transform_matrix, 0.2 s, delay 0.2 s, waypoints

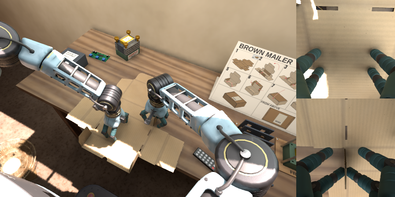R 502 -113 901, 1 0 -100, -1 100 0, 40, tips 18 -28 131, 19 28 131, -19 7 126, -19 -7 126. L 413 23 856, 0 0 -100, 100 1 0, 80, tips 18 48 131, 19 -48 131, -19 -48 131, -19 48 131. Base. Camera 172 -205 1512, 55 22 -81, 43 -90 5
right matrix: -1.000 -0.006 0.006 0.502 -0.006 1.000 0.003 -0.113 -0.006 0.003 -1.000 0.901; gripper: 0.040; thumb: 0.018 -0.028 0.131; index: 0.019 0.028 0.131; middle: -0.019 0.007 0.126; ring: -0.019 -0.007 0.126
left matrix: -0.010 1.000 -0.001 0.413 1.000 0.010 0.000 0.023 0.000 -0.001 -1.000 0.856; gripper: 0.080; thumb: 0.018 0.048 0.131; index: 0.019 -0.048 0.131; middle: -0.019 -0.048 0.131; ring: -0.019 0.048 0.131
base: 0.000 0.000 0.000

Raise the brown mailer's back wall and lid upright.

right matrix: -1.000 -0.006 0.005 0.480 -0.006 1.000 0.003 -0.113 -0.005 0.003 -1.000 0.904; middle: -0.019 -0.008 0.117; ring: -0.019 0.007 0.117
left matrix: -0.006 1.000 0.015 0.413 1.000 0.006 0.001 0.024 0.001 0.015 -1.000 0.844; gripper: 0.079; thumb: 0.018 0.049 0.131; index: 0.019 -0.047 0.132; middle: -0.019 -0.048 0.132; ring: -0.019 0.047 0.132
